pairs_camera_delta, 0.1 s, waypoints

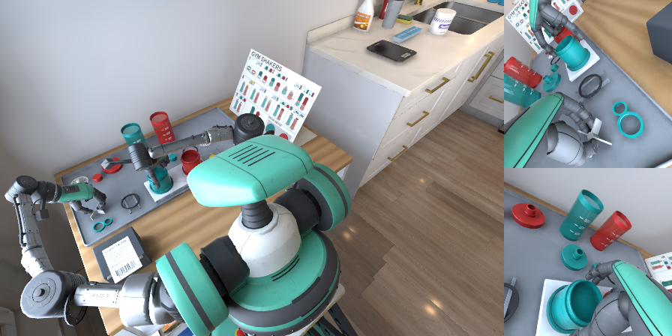R -340 22 922, 2 66 75, -19 -74 65, 86, tips 13 -4 124, 24 97 125, 7 97 125, -10 40 63, -22 40 57. L -547 144 894, 2 65 76, -79 48 -39, 13, tips 15 -33 124, 23 -61 125, 6 -62 125, -10 -41 61, -21 -40 55. Base. Camera 786, -2 -66 -75

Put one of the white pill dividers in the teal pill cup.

R: position x=+0 y=-3 z=-3 rotation rx=+0.4 ry=+0.1 rz=-0.1 grip=-1 thumb thumb_x=+1 thumb_y=+1 thumb_z=+0 index index_x=+0 index_y=+0 index_z=+0 middle middle_x=+0 middle_y=+0 middle_z=+0 ring ring_x=+0 ring_y=+0 ring_z=+2 little little_x=+0 little_y=+0 little_z=+1 | L: position x=+0 y=-3 z=-3 rotation rx=-0.1 ry=+0.1 rz=+0.4 grip=-13 thumb thumb_x=+1 thumb_y=-11 thumb_z=-3 index index_x=+0 index_y=+4 index_z=-1 middle middle_x=+0 middle_y=+6 middle_z=-2 ring ring_x=+0 ring_y=+0 ring_z=-3 little little_x=+0 little_y=+0 little_z=-2 | base forward=+0 left=+0 turn_left=+0.0
